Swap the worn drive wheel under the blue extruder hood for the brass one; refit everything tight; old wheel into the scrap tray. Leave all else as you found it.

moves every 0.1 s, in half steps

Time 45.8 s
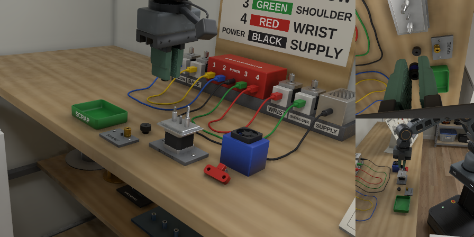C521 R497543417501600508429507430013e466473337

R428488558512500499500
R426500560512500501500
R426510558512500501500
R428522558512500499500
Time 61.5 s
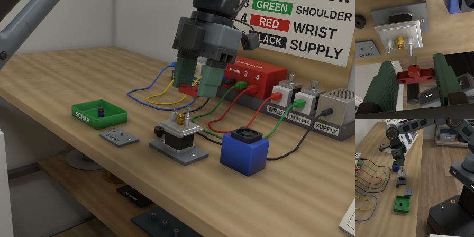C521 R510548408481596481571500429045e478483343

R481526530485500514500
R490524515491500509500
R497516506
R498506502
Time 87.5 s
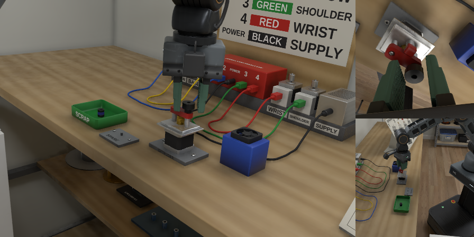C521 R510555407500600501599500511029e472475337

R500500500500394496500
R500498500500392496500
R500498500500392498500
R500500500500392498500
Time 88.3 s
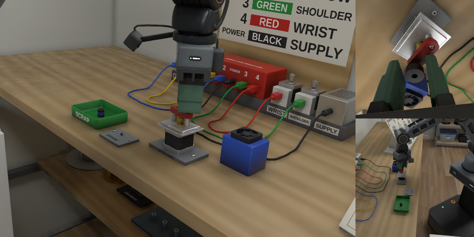C521 R510555407501600501496499600025e472475337

R500500500500486500500
R500500500500498500500
R500500500500542500500
R500500500500586502500
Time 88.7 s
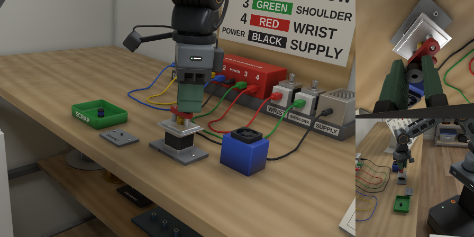C521 R510555407501600500503500600020e472475337

R500500500500606502500
R500500500502610502500
R500500500502608502500
R500500502502608502500
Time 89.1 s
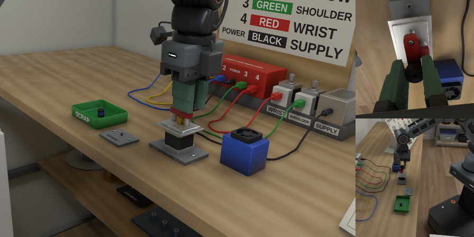C521 R510555407501600500575499566020e472475337

R500500502500610504500
R500500502500610504500
R500500502502610502500
R500500502502610502500
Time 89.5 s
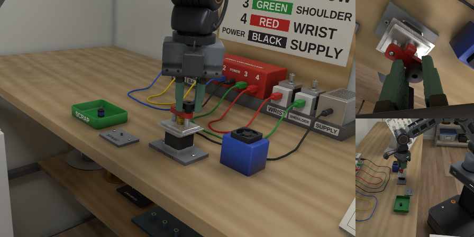C521 R510555407501600500599499488020e472475337

R502500502502610504500
R502500502502610504500
R502500502502608504500
R502500502502610504500
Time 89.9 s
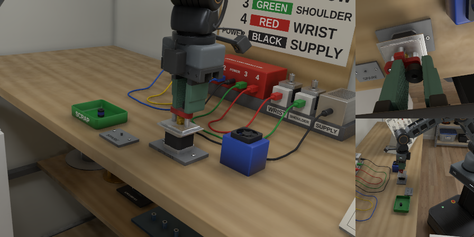C521 R509555407501600500558499418020e472475337

R502500502502610502500
R502500500502610502500
R502500500502608504500
R502500500502610504500
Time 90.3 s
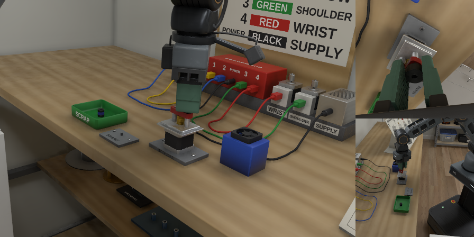C521 R509555407501600500477500403020e472475337

R502500500502608502500
R502500500502608502500
R502500500502608502500
R502500500500608502500
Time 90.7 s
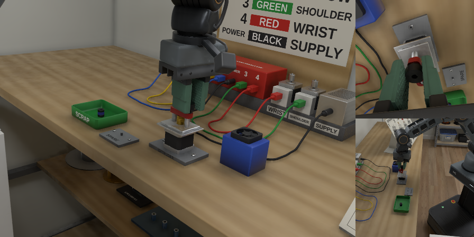C521 R510555407501600501413501451020e472475337

R502500500500610502500
R502500500500602502510
R502500500500564502509
hold
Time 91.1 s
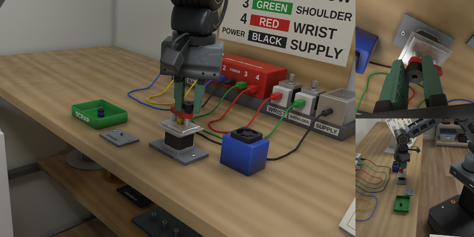C521 R510555407501600500402501518020e472475337

hold
R500500500500500500500
hold
hold
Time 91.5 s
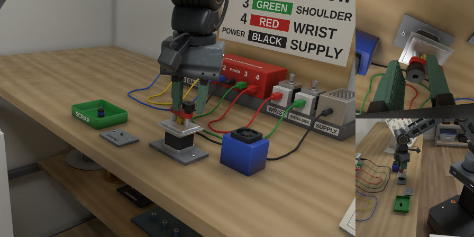C521 R510555407501600500402501519029e472475337

hold
R500500500500456500500
R500500500500412498500
R500500500500398498500
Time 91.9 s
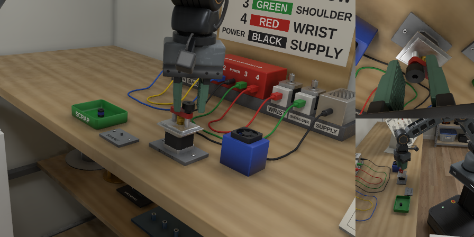C521 R510555407501600500401501486029e472475337

R500500500500396498500
R500500500500396498500
R500500500500398498500
R500500500500396498500
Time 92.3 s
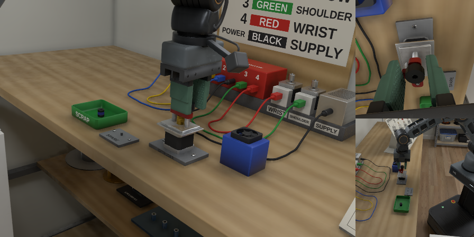C521 R510555407501600501440501420029e472475337

R500500500500394498500
R500500500498396498500
R500500500498396498500
R500500500500396498500
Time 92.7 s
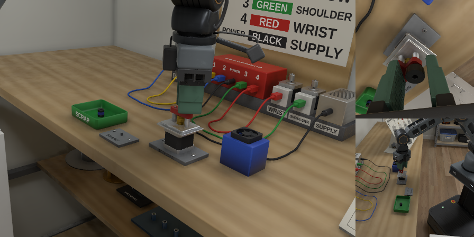C521 R510555407501600500516500401029e472475337

R500500500500396498500
R502500500500396498500
R500500500500396498500
R500500500500398498500
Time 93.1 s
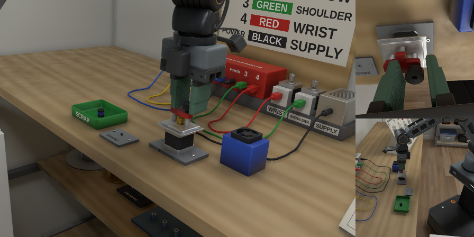C521 R510555407500600501582500443029e472475337

R500500500500396496500
R500500500500396496500
R500500500500398498500
R500500500500398498500
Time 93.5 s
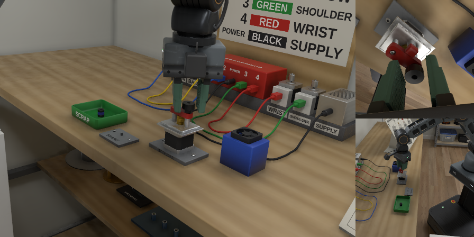C521 R510555407501600501598499518029e472475337

R500500500500394498500
R500498500498396498500
R500500500498396496500
R500500500500396498500
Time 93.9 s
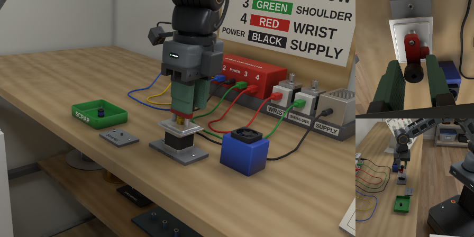C521 R510555407501600500556499583029e472475337

R500500500500396498500
R500500500500396498500
R500500500500396498500
R500500500500396498500
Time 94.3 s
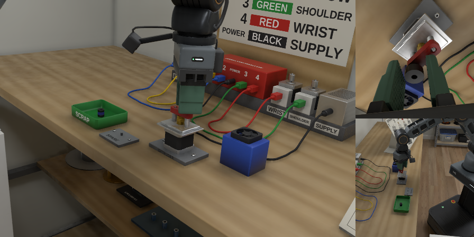C521 R510555407501600500480500598029e472475337

R500500500500402498471
R500500500500436498500
R500500500500472500500
R500500500500488500500
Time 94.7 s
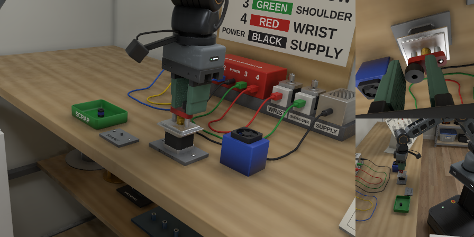C521 R510555407501600500435500576023e472475337

R500500500500498500500
R500500500500540500500
R500500500500586502500
R500500500500604502500
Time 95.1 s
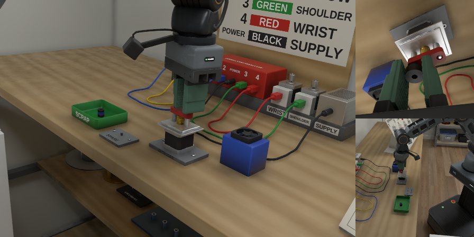C521 R510555407501600500460500592020e472475337

R500500500502606502500
R500500500502608502500
R500500500502608504500
R500500500502608504500
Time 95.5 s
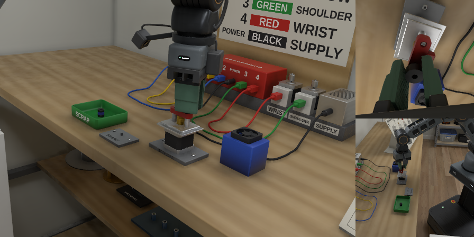C521 R510555407501600500541500591020e472475337

R500500500502608502500
R500500502500608502500
R500500502502608502500
R500500502502608502500
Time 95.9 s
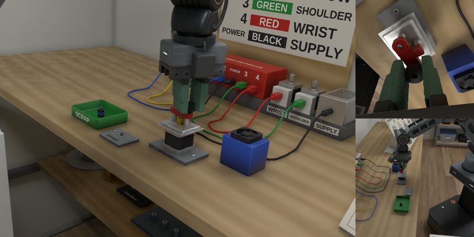C521 R510555407501600500595499532020e472475337

R500500502502606504500
R500500502502608504500
R502500502502610504500
R502500502502610504500
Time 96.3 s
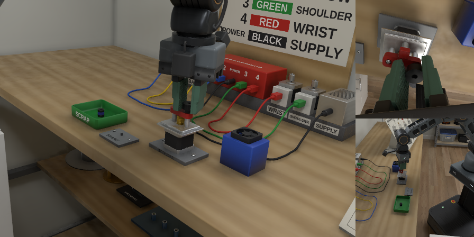C521 R509555407501600500583499444020e472475337

R502500502502608504500
R502500502502608504500
R502500502502608504500
R502500502502608502500
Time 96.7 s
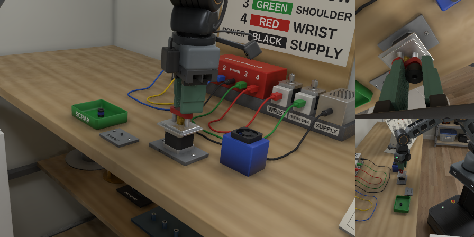C521 R509555407501600500524500403020e472475337

R502500502502606502500
R502500500502608502500
R502500500502608504500
R502500500502608504500
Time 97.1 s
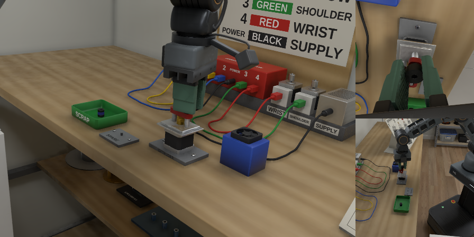C521 R509555407501600500446500416020e472475337

R502500500502602502500
R502500500502564500500
hold
R502500500500506500500
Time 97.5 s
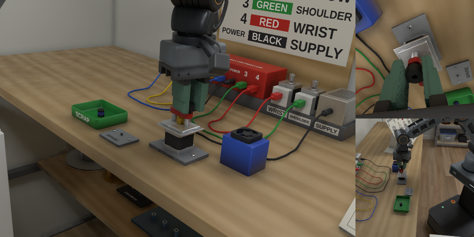C521 R509555407501600500413501450020e472475337

hold
hold
R502500500500530500500
R502500500500554500500
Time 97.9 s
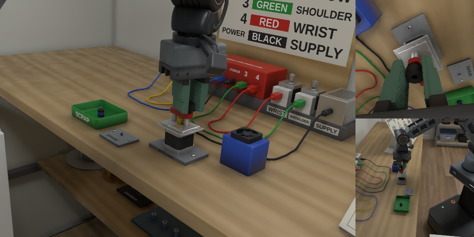C521 R510555407501600500409501459020e472475337

R502500500502540500500
R502500500502516500500
R502500500500506500500
hold
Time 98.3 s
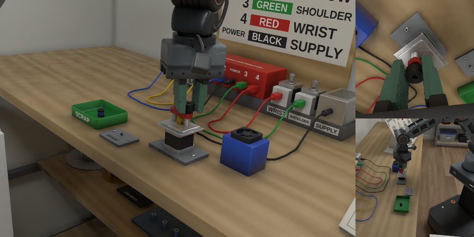C521 R510555407500600500403501474020e472475337

hold
R502500500500502500514
hold
hold
hold
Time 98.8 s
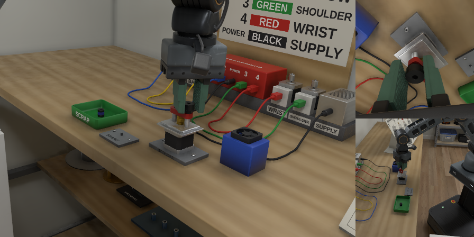C521 R510555407500600500403501475027e473475337

hold
hold
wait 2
R500494500500498498540
R500486500502494498540
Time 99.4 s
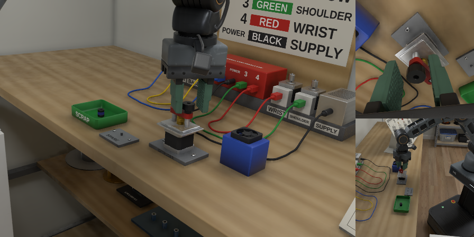C521 R510555407501600500403501474034e472474336

R502478498502480498540
R508474495504468496540
R513476491505454491538
R517482486505444489500
